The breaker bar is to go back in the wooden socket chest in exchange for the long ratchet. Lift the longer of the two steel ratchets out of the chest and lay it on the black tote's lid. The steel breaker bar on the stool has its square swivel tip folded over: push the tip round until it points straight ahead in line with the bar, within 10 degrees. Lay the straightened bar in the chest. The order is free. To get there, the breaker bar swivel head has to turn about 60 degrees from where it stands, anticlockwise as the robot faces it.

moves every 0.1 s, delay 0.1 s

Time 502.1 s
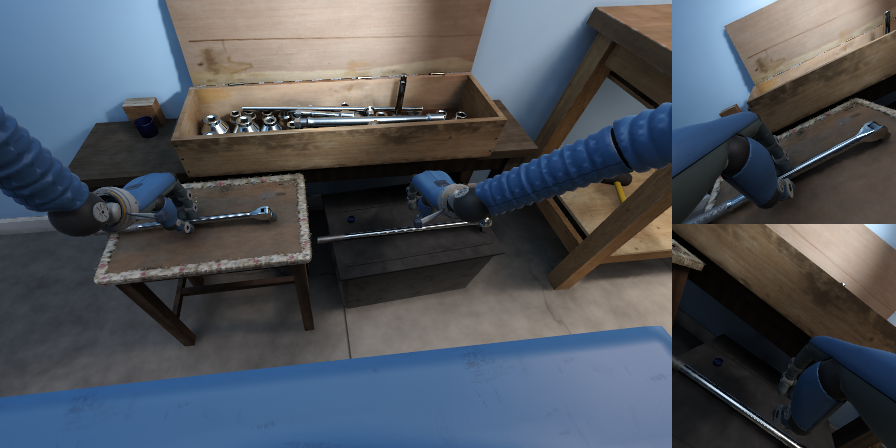C551 R566697415502597523483477596024t526550698i537598700m507601699r478597694e629554329 L399669382512598517513515402014t527447699i537407700m507406699r478407694e387504315

R444448476506499503500t500505500i500495500m500496500r500495500 Lt500500499i500499499m500501500
R444448475506499503500t500505500i500495500m500496500r500494500e487484508 Lt501484496i500509497m500502498r500502499
R444448475506499503500t500505500i500495500m500496500r500494500e487484508 Lt503471491i500517495m500506497r500504498
R444447476506499503500t500505500i500495500m500496500r500494500e484486509 Lt504462486i499522492m500510495r500505498
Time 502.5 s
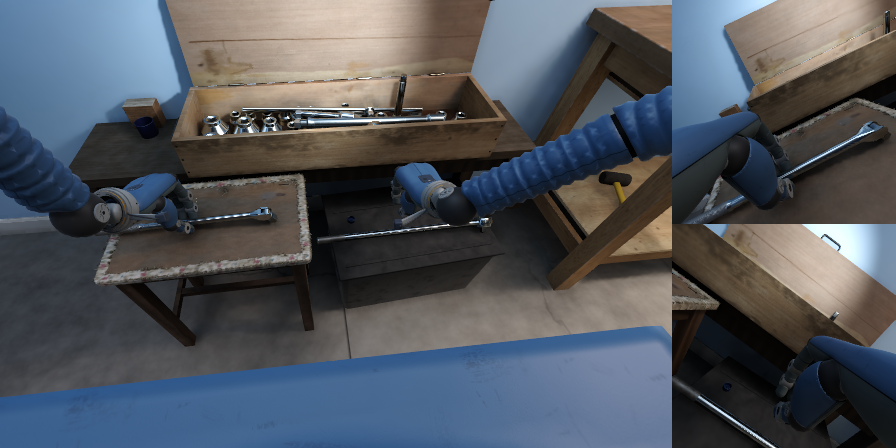C551 R549681409499595531484470594012t527556698i537592700m507596699r478591694e627548330 L400669382513598516513515402012t527446698i537408699m507408699r478406694e387505315

R443448476506499503500t500505500i500495500m500496500r500495500e482488510
R443447476507500503500t500505500i500494500m500496500e478488511
R443448475507500503500t500505500m500496500
R443449475506499503500t500505500m500496500
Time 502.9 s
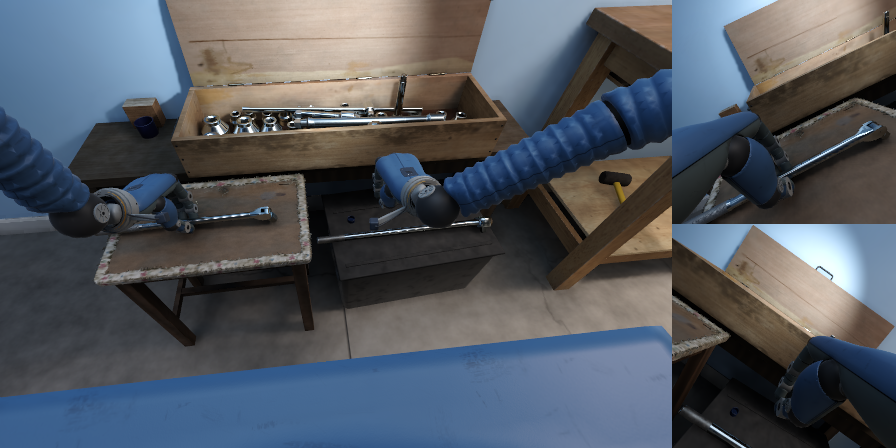C551 R533666403496593538485462591001t527562698i537586700m507591699r478585694e623544333 L400669382513598517513515402010t526444698i536409700m507408699r478407693e387505315

R442451476505499503500m500496501 Lt504465487
R441456479503498502500m500495500e462486515
R439461481501497501500t500503499i500498499m500500499e458487515
R436469484498496500500t500504499i500497499m500501499e457489514
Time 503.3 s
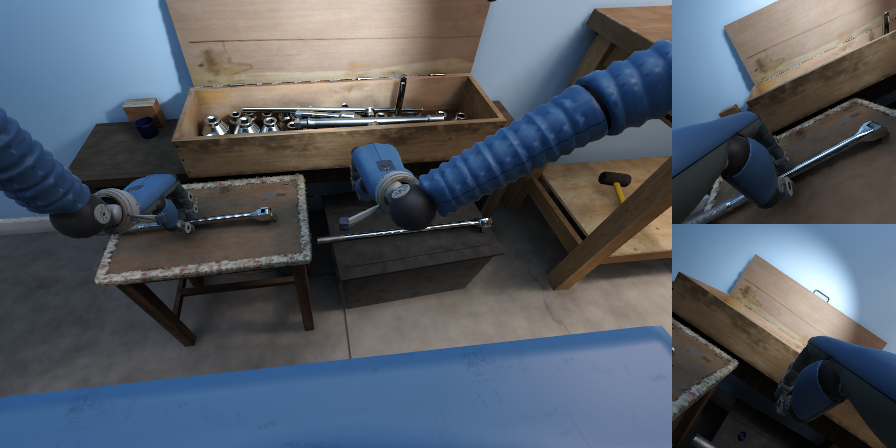C551 R516652396494590543485457589000t527564699i537585700m507585700r478585694e614540337 L400670382513598517512515402010t526444698i536409700m507408699r478407693e387505316

R434476487495495499500m500501500
R432484490492494499500t500505499
R431488492490493498500
R430491493489493498500t500503499e449485509
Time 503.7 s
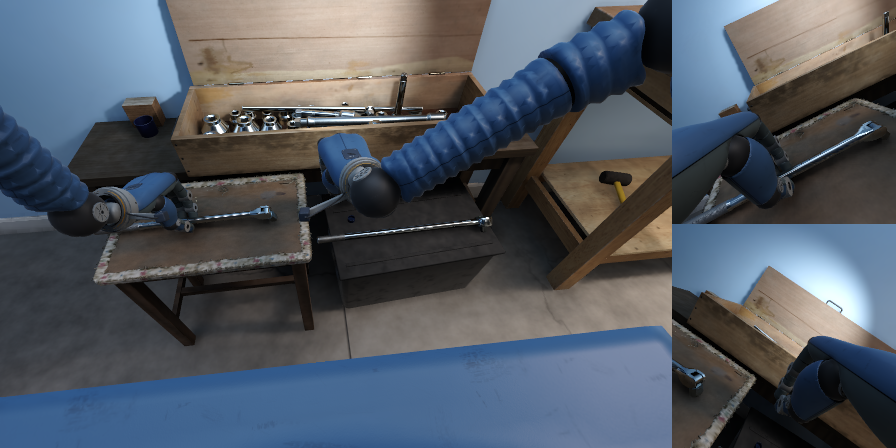C551 R496644392493593537481462590000t527565698i537585700m507587699r478585694e601534341 L400668382513598517512515402010t527444698i536409700m507408699r478407693e387504315

R431493493489492498500i500497499e449488507
R433495493489493498500e451494506
R438498494490493498500
R444501495490493498500t500504499
